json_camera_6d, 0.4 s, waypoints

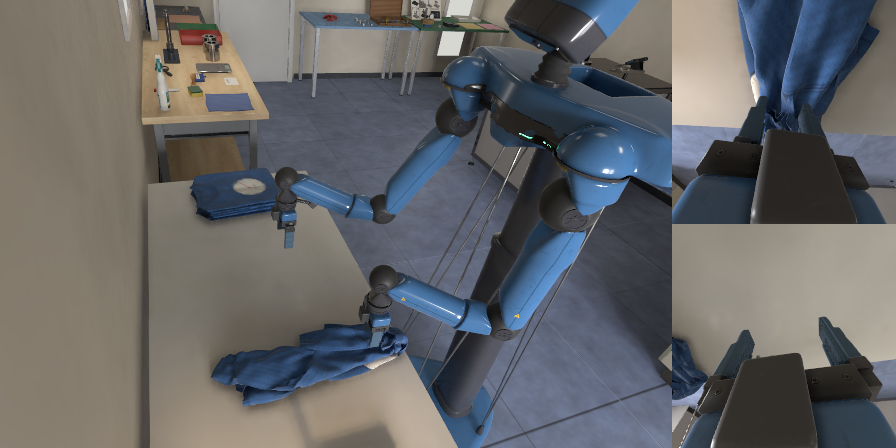R -174 38 1456, -10 79 60, -32 -60 74, 94. L 102 319 1230, -9 79 60, -21 -61 77, 47. Base. Camera 1061, 10 -79 -60
{"right": {"position": [-0.174, 0.038, 1.456], "rotation": [-0.941, 0.121, -0.316, -0.324, -0.595, 0.735], "gripper": 0.094}, "left": {"position": [0.102, 0.319, 1.230], "rotation": [-0.973, 0.058, -0.224, -0.212, -0.608, 0.765], "gripper": 0.047}, "base": [0.000, 0.000, 0.000]}

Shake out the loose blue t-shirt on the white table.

{"right": {"position": [-0.173, 0.038, 1.456], "rotation": [-0.941, 0.121, -0.317, -0.324, -0.595, 0.735], "gripper": 0.094}, "left": {"position": [0.102, 0.321, 1.233], "rotation": [-0.972, 0.057, -0.226, -0.213, -0.607, 0.765], "gripper": 0.047}, "base": [0.000, 0.000, 0.000]}
